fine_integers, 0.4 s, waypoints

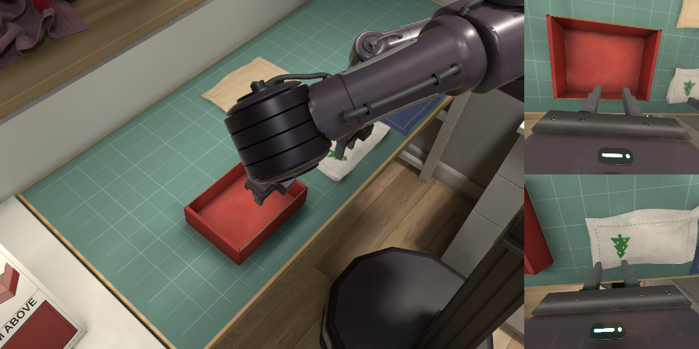R 334 47 67, 5 0 -100, 0 -100 0, 35. L 364 298 115, 20 -9 -98, -1 -100 9, 39. Base. Camera -25 783 979, 39 -47 -79, -74 -67 3
33393,4719,6662,31395,74,731,3514,36398,29798,11479,30373,-43,3109,3908,0,0,0

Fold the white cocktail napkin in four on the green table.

33950,7593,5047,31112,76,529,3671,36405,29816,11474,30371,-40,3107,3908,1,-9,0
